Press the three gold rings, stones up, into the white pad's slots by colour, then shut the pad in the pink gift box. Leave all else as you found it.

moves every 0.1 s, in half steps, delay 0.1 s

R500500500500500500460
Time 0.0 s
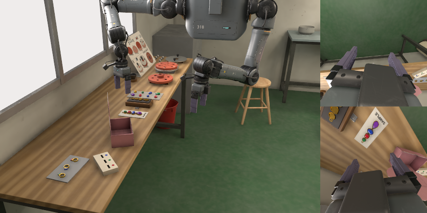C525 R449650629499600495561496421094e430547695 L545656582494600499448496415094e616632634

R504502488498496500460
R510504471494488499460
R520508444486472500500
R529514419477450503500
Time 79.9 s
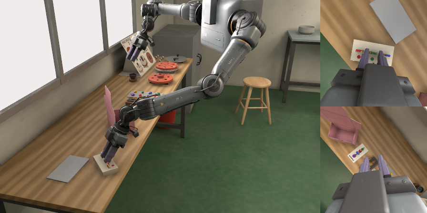C525 R456619669453583470431485571028e490560762 L441682514452584474452500588028e552615550

hold
hold
hold
hold
L500480500
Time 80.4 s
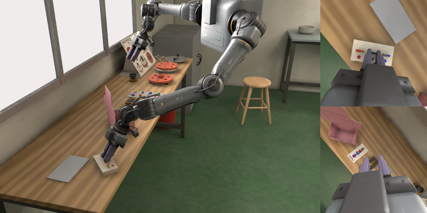C525 R456619669453583470431485571028e490560762 L441682514452584474452500588015e552615549

L501458504
L508438517
L516428534500502500500
L527440558500504500500e534528501
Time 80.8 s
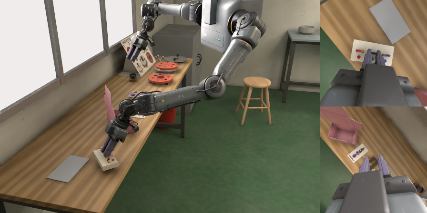C525 R456619668453583470431486571028e490560762 L443671517452584474453500588015e556618548

L536458577500504500500
L545476589500504500500
L550488591500506500500
L561492587500506498500
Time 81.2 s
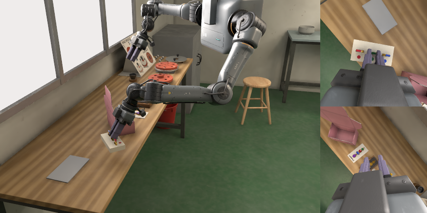C525 R456619669453583470431486571028e490560762 L451663534451583475455500589015e566627552

L568490582500506498500
L562490581
L547490583500504500500
L518494593500506500500
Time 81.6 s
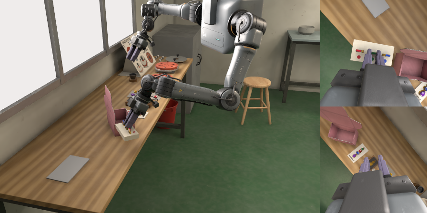C525 R456619669453583470431486571028e490560762 L465660552450584477458500591015e576636561

L489496599502506500500
L466498600502506500500
L454498599500506498500
L453498597
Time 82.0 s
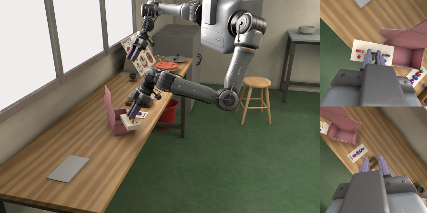C525 R456619669452583470431485571028e490560762 L461659573450584479463500593015e569635566

L451500594500502500500
L454502589e438470512
L457504579
L470508555
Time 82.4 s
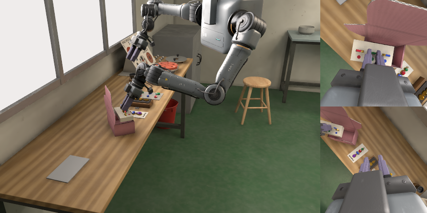C525 R456619669452583471431485571028e490560762 L451659594449584480464501593015e556629569

L484510530
L494508511
L497504504
L500502500
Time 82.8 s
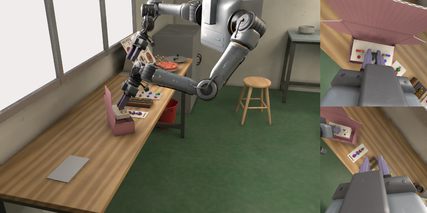C525 R456619669453583470431485571028e490560762 L448661599450584480464501593015e553627570

hold
hold
L500500500
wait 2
L500508500500502500500
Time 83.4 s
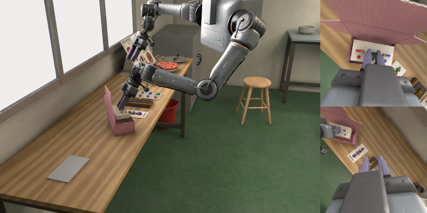C525 R456619669453583470431485571028e490560762 L448662600449584480464500593015e553627570

L498520500
L498536500502502502500
L498548498502502502500
L500556498500502500500
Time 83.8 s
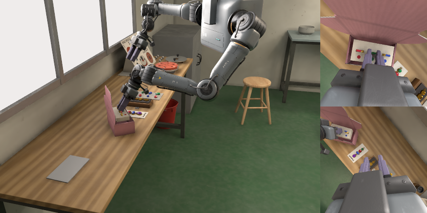C525 R456619669452583470431485571028e490560762 L447668600449584481465500594015e553627568

L500556500
L500546500
L500534500
L500522500
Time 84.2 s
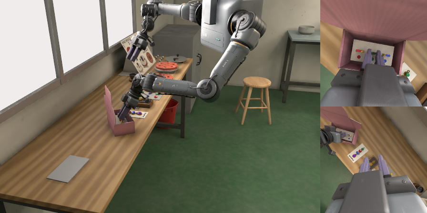C525 R456619669453583470431485571028e490560762 L447679599449584481466500594015e553626566

L500512500
hold
hold
hold
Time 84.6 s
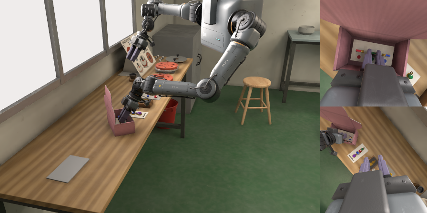C525 R456619669453583470431485571028e490560762 L447681599449584481466500594015e553626566

L502500500500500500511
hold
L500500500
hold
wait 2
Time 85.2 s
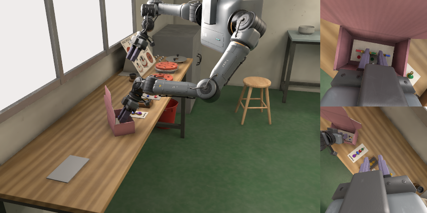C525 R456619669453583470431485571028e490560762 L447681599449584481466500594026e553626566

L500494500
L500486500
L500472500
L500456500
L500442498500500500503
